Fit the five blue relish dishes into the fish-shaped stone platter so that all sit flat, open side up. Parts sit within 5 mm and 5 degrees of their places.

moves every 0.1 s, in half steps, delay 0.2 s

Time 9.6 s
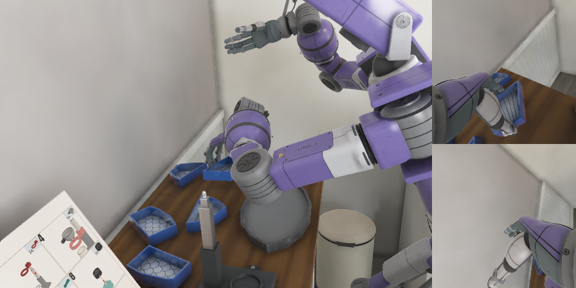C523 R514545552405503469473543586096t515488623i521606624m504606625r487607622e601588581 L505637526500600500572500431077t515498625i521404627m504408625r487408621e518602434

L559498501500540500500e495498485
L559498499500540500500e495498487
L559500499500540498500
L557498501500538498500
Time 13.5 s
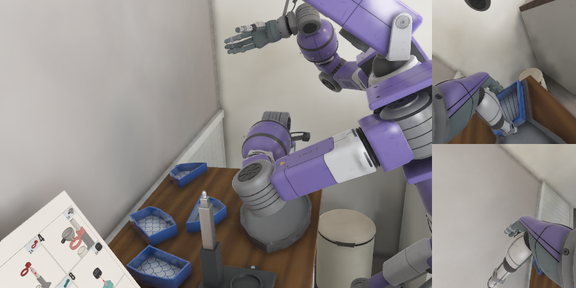C523 R514545552405503469473543586096t515488623i521606624m504606625r487607622e601588581 L549645523501600501469501405076t515497625i521404627m504407626r488407622e519606430

L500480500
L500484500
L500488500
hold
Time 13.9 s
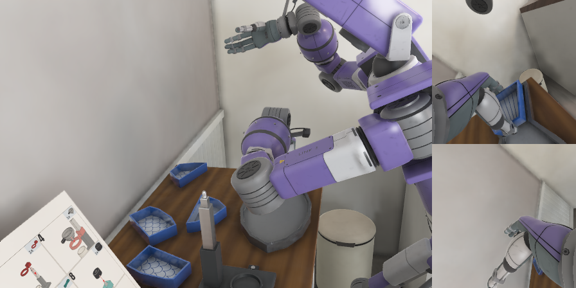C523 R514545552405503469473543586096t515488623i521606624m504606625r487607622e601588581 L549642523501600501469501405076t515497625i521404627m504407626r488407622e518604430

L500496500
hold
hold
L500502502500496500500
L499506504
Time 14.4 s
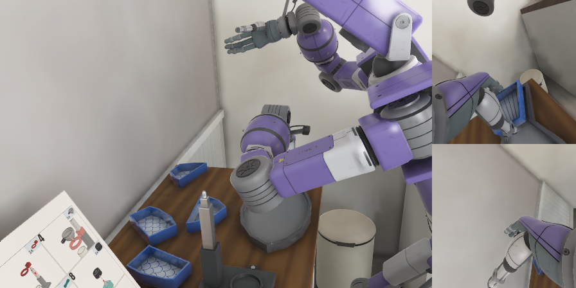C523 R514545552405503469473543586096t515488623i521606624m504606625r487607622e601588581 L549641523501600501469501405076t515497625i521404627m504407626r488407622e518604430

L499512504
L500514502502498500500
L500514500
L500510500
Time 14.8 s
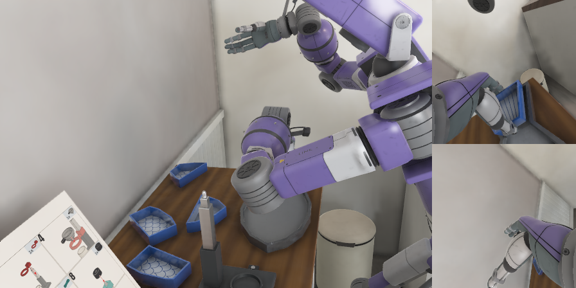C523 R514545552405503469473543586096t515488623i521606624m504606625r487607622e601588581 L549643524501600501471501404076t515497625i521404627m504407626r488407622e519605430

L500510500
L500510500
hold
L500502500
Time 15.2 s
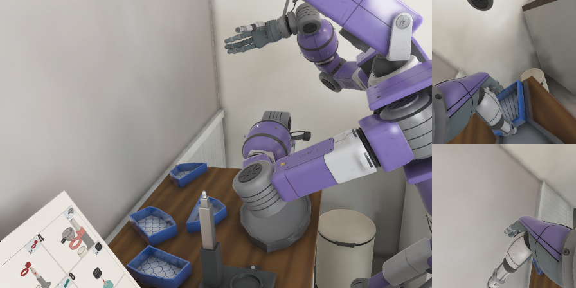C523 R514545552405503469473543586096t515488623i521606624m504606625r487607622e601588581 L549646524501600501472502404077t515497625i521404627m504407625r488407622e519607430

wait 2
L500502500t501489500i500501500m500506500r499502500
Lt500496500m500502500r500501500
Lt500501500i500499500m500499500r500499500
Lt500501500i500498500m500499500r501498500
L500500500t500501501m500498500
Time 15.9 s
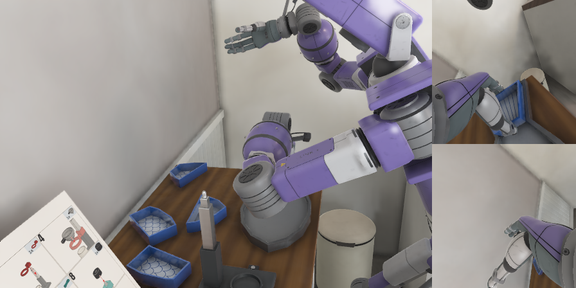C523 R514545552405503469473543586096t515488623i521606624m504606625r487607622e601588581 L549646524501600501472502404078t515498625i521404627m504406625r488406622e520607430

Lm500499500
Lr500499500
hold
L500498500i500499500
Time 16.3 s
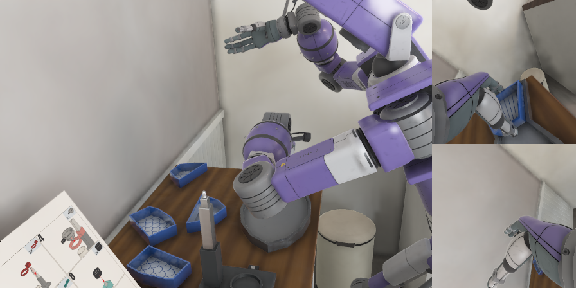C523 R514545552405503469473543586096t515488623i521606624m504606625r487607622e601588581 L549646524501600501472502404081t515500626i521403627m504405625r488404622e520607430

L500496500
Lt500499499
L500498500i500501500
L500498500i500502501
Li500504500
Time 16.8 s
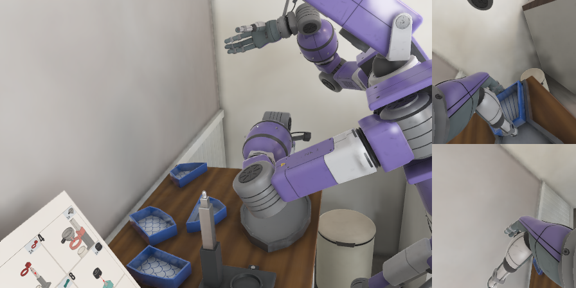C523 R514545552405503469473543586096t515488623i521606624m504606625r487607622e601588581 L549645524501600501472502404081t515499625i521402627m504405625r488404622e519607430

Li500504500
L500498500i500500499
L498492500t500499501i500498499
L498482500t500499500i500489497m500503500r499502500
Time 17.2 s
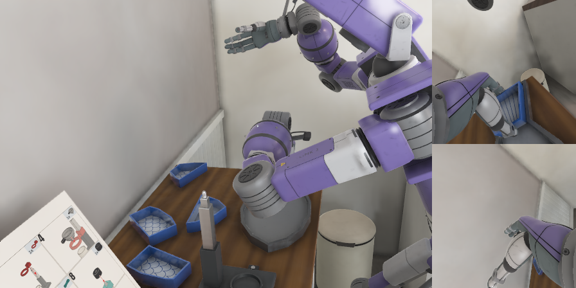C523 R514545552405503469473543586096t515488623i521606624m504606625r487607622e601588581 L549645524501600502472502404080t515501624i521407628m504405625r488404622e519606430

L498466500t501500500m500508500r499508500
L494458501500496502500t500502500m500512500r499512500
L476464504503488504500m500512500r500512500e489476498
L456474506507480507500m500512500r500512500
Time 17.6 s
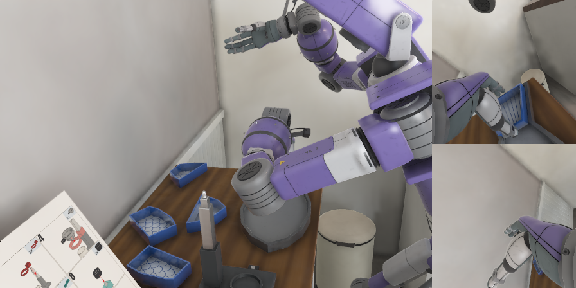C523 R514545552405503469473543586096t515488623i521606624m504606625r487607622e601588581 L549640524501600502472502404081t515501625i521399626m504410625r487409622e518604431

L431486511510474510500t500501500m500512500r500512500
L413496514510468512500t500501500m500512500r500512500
L397500517510464512500i500499500m500506500r500505500
L392502519511464514500t500492501i500503501m500499499r500489500
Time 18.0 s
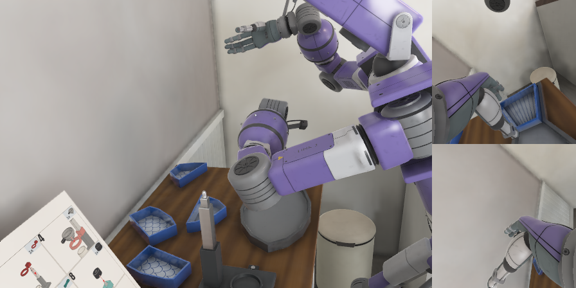C523 R514545552405503469473543586096t515488623i521606624m504606625r487607622e601588581 L538635526495600506487506401077t515503625i521398625m504425626r487424622e517602428

L392500519511464514500t500499500i500501500m500502500r500502500
L390500519509464517500t500495499i500506500m500505500r500506500e499496506
L388500521507464517500t500493499i500508499m500504500r500512500e501494514
L388500521507466517500t500491499i500507499m500504500r500506500e503494524
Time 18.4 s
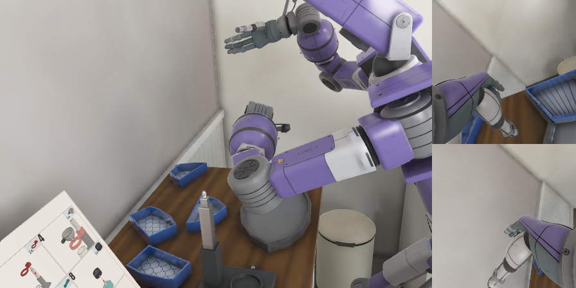C523 R514545552405503469473543586096t515488623i521606624m504606625r487607622e601588581 L515635530483598511512513402070t515500625i521401626m504429625r487424622e517602428

L390502523505466517500t500489500i500508499r500503500e506496531
L390502523506464519500t500488500i500512500e507496539
L398504521504464520500t500487500i500512500
L408508520502464520500t500488500i500512500
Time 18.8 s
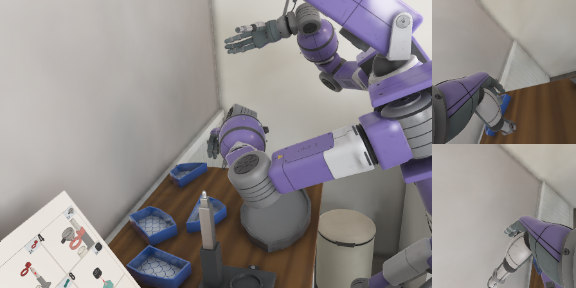C523 R514545552405503469473543586096t515488623i521606624m504606625r487607622e601588581 L491636534470595509534519408052t515490624i521411625m504434625r487434622e518601434

L430512515501468518500t500489500i500512500
L452518513501472514500t500496500i500512500e518494543
L473516509500480510500t500496500i500510500e510486533
L489508506500488508500t500497500i500505500e505490517
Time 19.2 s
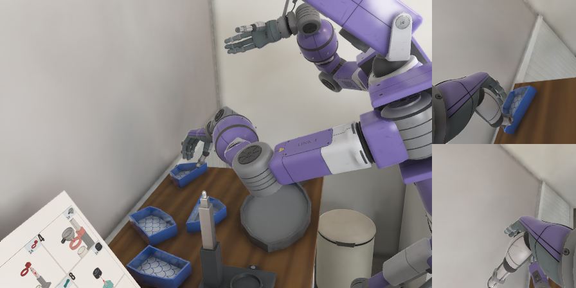C523 R514545552405503469473543586096t515488623i521606624m504606625r487607622e601588581 L473637537457590501553526419030t515476624i521426625m504434625r487434622e521600444

L496506501t500496499m500501499e501496508
L500502500t501490498i500504499m500503499
Lt500498500i500501500m500501500
Lt500495499i500504499m500501500
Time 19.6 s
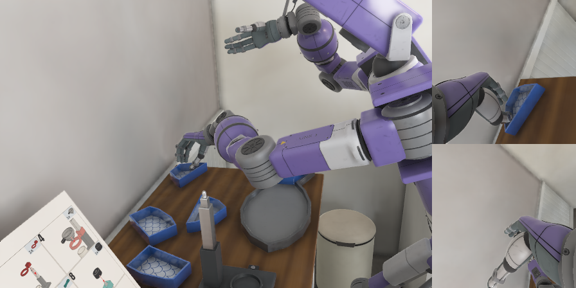C523 R514545552405503469473543586096t515488623i521606624m504606625r487607622e601588581 L470639538453588497558528423022t515472624i521433625m504435625r487434622e522598446

Lt499504501i500499500m500498500
Lm500498500
L505510505t500504501
L517528513e507502513
L519540515e509502515
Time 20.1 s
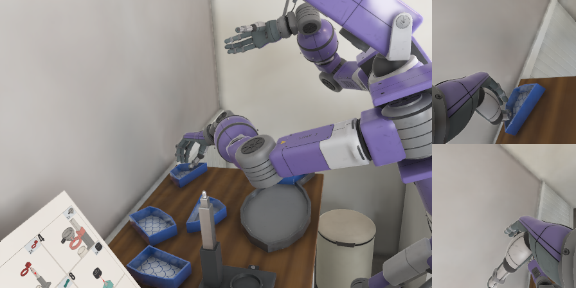C523 R514545552405503469473543586096t515488623i521606624m504606625r487607622e601588581 L471639538453588497558528423021t515470624i521435625m504435625r487434622e522599447

L512536510e510506512
L505530505e509510506
L500524500e507510503
L500518500t500495500i500503500m500504500r500506500
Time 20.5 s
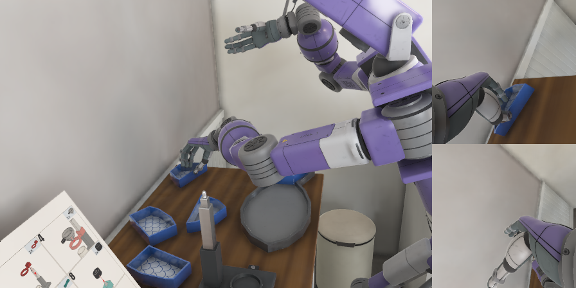C523 R514545552405503469473543586096t515488623i521606624m504606625r487607622e601588581 L473646540453588497558528423022t515471624i521435625m504434625r487434622e524600449

L500510500502500502500
Lt500495500i500503500m500504500r500506500
L500502500500500500500t500496500i500504500m500504500r500506500
Lt500496500m500504500r500506500
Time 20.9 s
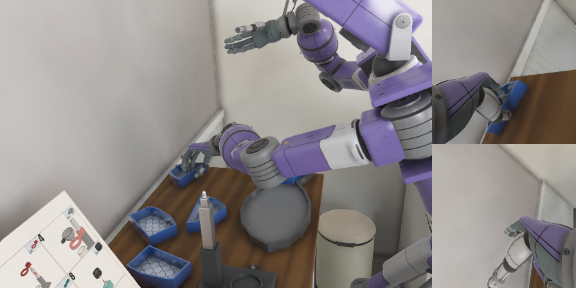C523 R514545552405503469473543586096t515488623i521606624m504606625r487607622e601588581 L473650540453588498558529424015t515467624i521437625m504438625r487439622e525601449

Lt500496500i500504500m500504500r500506499
L500500500t500495500i500504500m500504500r500506499
Lt500495500i500504500m500504500
Lt500495500i500504500m500504500
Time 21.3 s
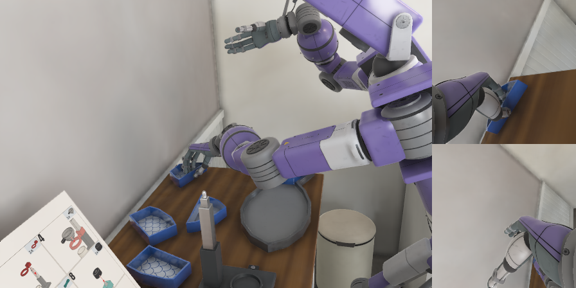C523 R514545552405503469473543586096t515488623i521606624m504606625r487607622e601588581 L474650540453588498558529424007t515463625i521441625m504442625r487446622e525601450

Lt500500499i500499500m500504500r501500500
Lt500498499i500501500m500502500r500501500
Lt501483494i500508497m500503498r501502499
Lt503470487i499516494m500506496r500504498
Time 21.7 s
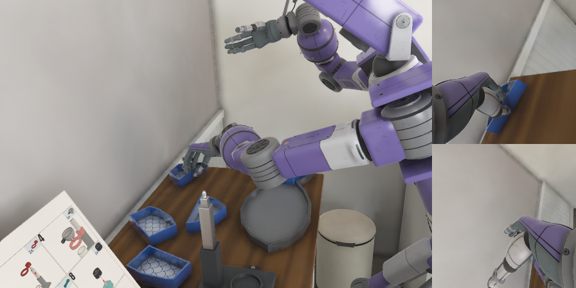C523 R514545552405503469473543586096t515488623i521606624m504606625r487607622e601588581 L474650541453588498558529424003t515462625i521443625m504446626r488448622e525601450

Lt505461479i499521490m500510494r501506497
Lt504464480e510522500
Li500522490e520536500
Lt504466481i500522489e523538502
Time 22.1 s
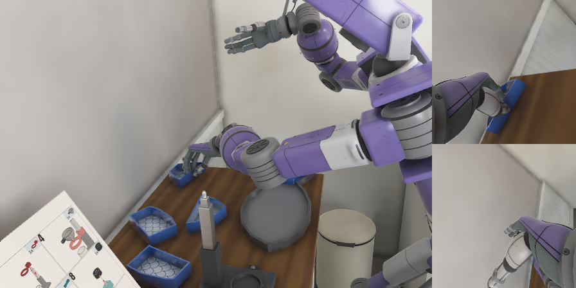C523 R514545552405503469473543586096t515488623i521606624m504606625r487607622e601588581 L473650540453588497558528423000t516458624i520443625m503446625r487449621e526603450

Lm502510495r501504498e523534504
Li501523489e521528504
hold
hold
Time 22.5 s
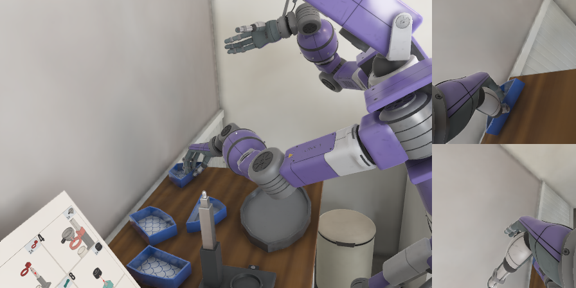C523 R514545552405503469473543586096t515488623i521606624m504606625r487607622e601588581 L473650540454588497558528424000t516458624i519443625m503447624r488450621e529609450

hold
L500488500
L502476498500502502500e484488491
L511454492500508502500t502466481r500503499e472486473
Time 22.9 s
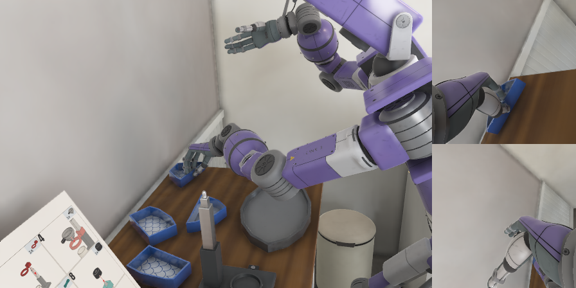C523 R514545552405503469473543586096t515488623i521606624m504606625r487607622e601588581 L474650540453588497558528424000t517458624i521443625m503447625r488449621e531610450

L523442483502516502500
L539440472502528502500
L551452460502536502500
L564466451500540502500
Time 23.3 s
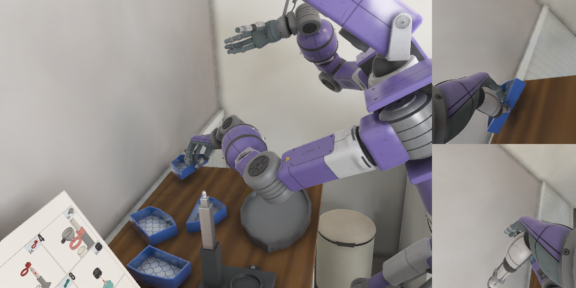C523 R514545552405503469473543586096t515488623i521606624m504606625r487607622e601588581 L478639538452588503549530418000t517458624i521443625m503447625r487449621e525609441

L571480446500540500500
L577492445502540500500t501466481m501510494r501504498
L575498443502540500500e490500406
L575500445502542502500e491492410
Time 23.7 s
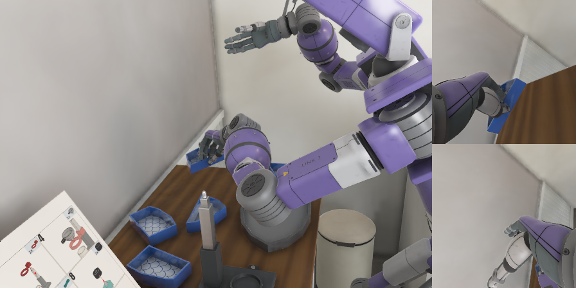C523 R514545552405503469473543586096t515488623i521606624m504606625r487607622e601588581 L492634527454587517524531408000t517458624i521443625m503447625r487449621e521611422

L575500443502542502500e494486414
L575500445502540500500e497484419
L573498445502540500500e498476423
L575500445502542500500
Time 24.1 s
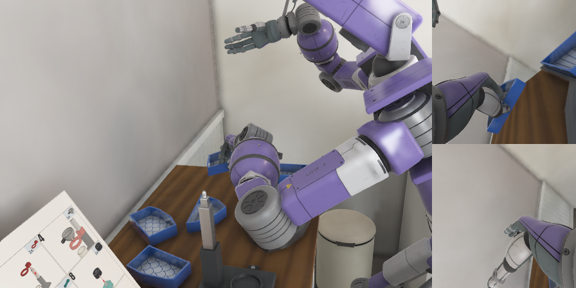C523 R514545552405503469473543586096t515488623i521606624m504606625r487607622e601588581 L508635517460586531496532405000t517458624i521443625m503447625r488449621e519609405

L575500443502542500500
L573498445504542497500t500467482
L572498448504542497500
L568500450502542500500
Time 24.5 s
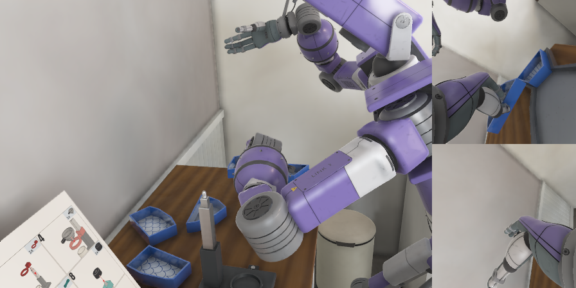C523 R514545552405503469473543586096t515488623i521606624m504606625r487607622e601588581 L523635506471586542469533411000t516458624i521443625m503447625r488449621e519602390

L561500456502540500500
L546498465502536498500
L532498474502532498500e483430497
L515498485502522498500e488454502
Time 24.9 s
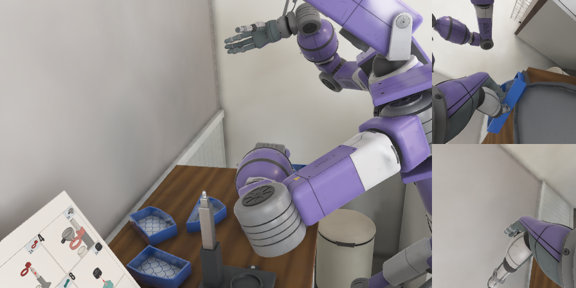C523 R514545552405503469473543586096t515488623i521606624m504606625r487607622e601588581 L536635497484585550445534424000t516458624i521443625m503447625r488449621e518591383

L505498495502512500500e494480503
L502498500502506500500
hold
L500500500500502498500
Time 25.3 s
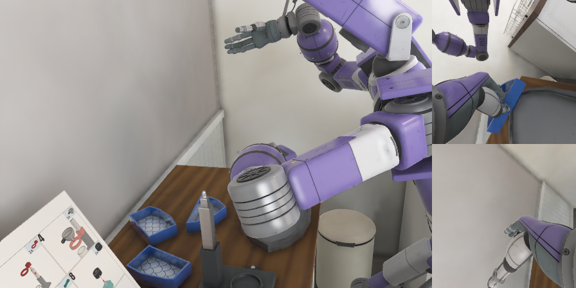C523 R514545552405503469473543586096t515488623i521606624m504606625r487607622e601588581 L539635495490585552437535431000t516458624i521443625m503447625r488449621e516584383

hold
hold
L500500500495502505500t499467482m502511494
L502504500489504508500
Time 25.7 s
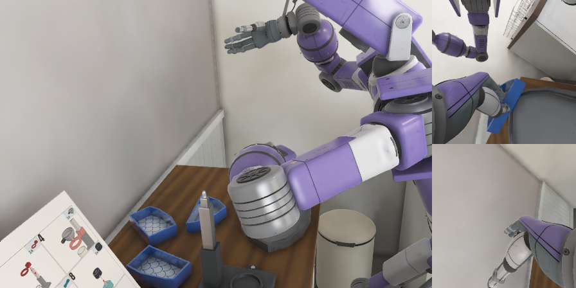C523 R514545552405503469473543586096t515488623i521606624m504606625r487607622e601588581 L539635495491585552437536431000t516458624i521443625m503447625r488449621e516585383

L502508500484506511500
L502512500484506511500
L502520500489504506500m500510494
L502530500
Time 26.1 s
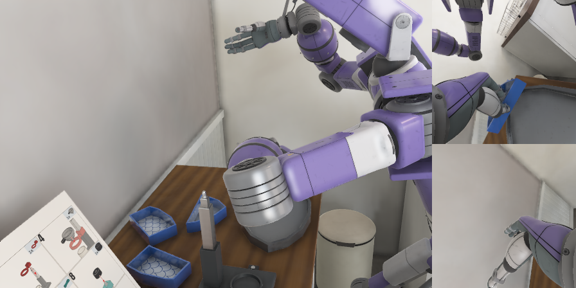C523 R514545552405503469473543586096t515488623i521606624m504606625r487607622e601588581 L539637495487589544432524431000t516458624i521444625m505447625r488449621e514581388

L503530504
L503524506
L501518506
L500514502e499502506
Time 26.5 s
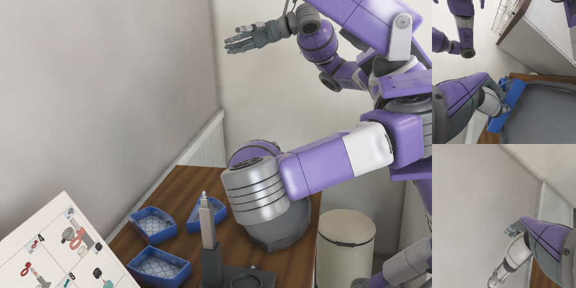C523 R514545552405503469473543586096t515488623i521606624m504606625r487607622e601588581 L539643495487590542431522431000t516458624i521444625m505446625r488449621e513584390

L500512502
L500510502
L502508502
L500506500
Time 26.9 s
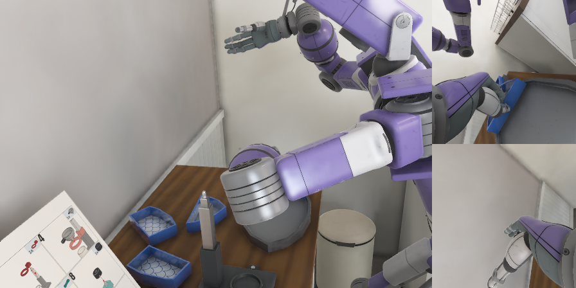C523 R514545552405503469473543586096t515488623i521606624m504606625r487607622e601588581 L539646496487590542432522431000t516458624i521444625m505446625r488449621e513585391

L500504500
L500504500
hold
hold
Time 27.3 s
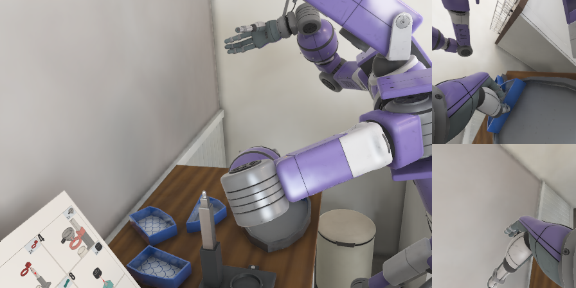C523 R514545552405503469473543586096t515488623i521606624m504606625r487607622e601588581 L539647496487590542432522431000t516458624i521443625m505446625r488449621e513586392

Lt498483493i499512495m500505497r500502499
L502498500t501500500i500501500m500501500r500501500
L500496500t500501500i500499500m500499500r500499500
L500494500t500501500i500498500m500498500r500498500
Lt499501499i500498499m500498499r500497500
L500496500t499501499i500497500m500497500r500496500
Lt499508499i500494500m500493500r500491500
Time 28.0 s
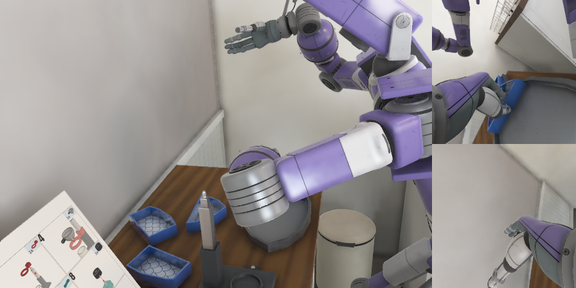C523 R514545552405503469473543586096t515488623i521606624m504606625r487607622e601588581 L539646496487590542432522431003t517461625i522441626m505444625r488448621e513585391

L500498500t499508500m499494500r500491500
Li500498500m499496500
Lt499502501i500501500
hold
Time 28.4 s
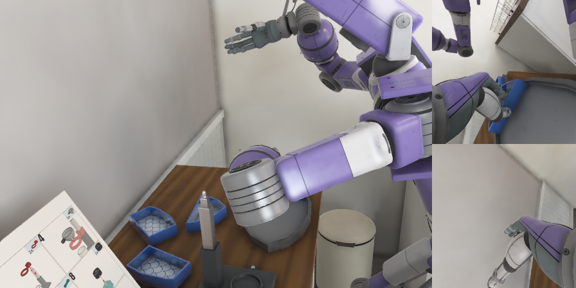C523 R514545552405503469473543586096t515488623i521606624m504606625r487607622e601588581 L539646496487590542432522431016t516468624i522436625m505438625r487439621e513585391

R500502498
R497504493498496498500
R493506487495492497500
R490510480493486495500e500498500
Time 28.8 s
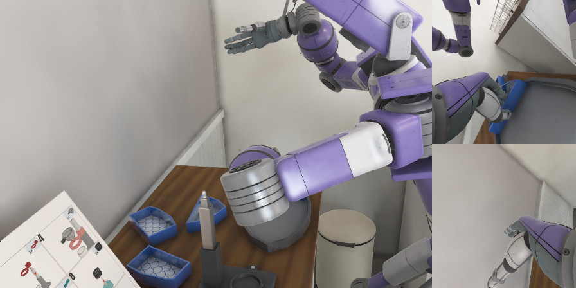C523 R514545552405503468472543586096t515488623i521606624m504606625r487607622e601588581 L539646496487590542431522431016t515469625i521437625m504438625r487437621e513585391

R488514470491482496500
R489516461487478494500e498502498
R489516453484472493500e498500498
R488516445480468492500e496500499
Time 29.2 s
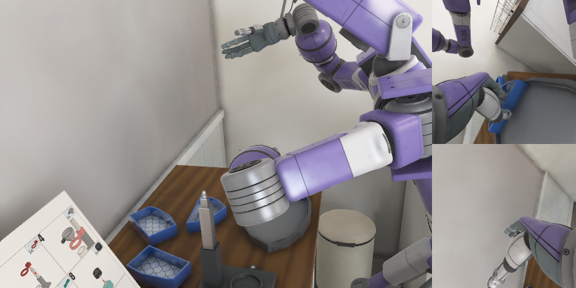C523 R512548545410504457464550579096t515488623i521606624m504606625r487607622e600588581 L539646496487590542432522431016t515469625i521437625m504438625r487437621e513585391

R491516441478466490500e491504498
R493514432474464491500e487506496
R499508429468460492500e491506496
R504500426462458491500e493506497
